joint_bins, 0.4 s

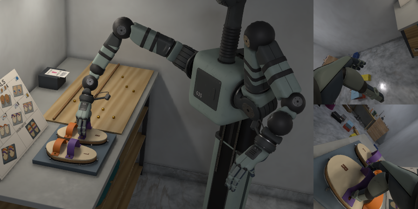R joints 122 37 -17 95 -36 -15 -74, 472 -356 69, -1 2 -100, 71 71 1, 63, tips 13 2 105, 20 78 105, 5 78 105, -8 36 47. L joints 159 1 -75 134 -57 -13 -44, 327 415 297, -1 -1 -100, -100 -1 1, 81, tips 13 10 103, 18 -89 104, 3 -90 105, -11 -90 102. Torso joints 763. Base. Camera 1121 1049 1051, -52 -71 -48, -83 54 9

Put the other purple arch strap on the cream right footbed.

128 128 128 128 128 128 128 215 128 117 128 128 135 128 129 135 128 128 128 128 128 128 128 128 128 128 128 255 128 128 128 128 128 128 128 128 128 128 128 128 128 128 128 128
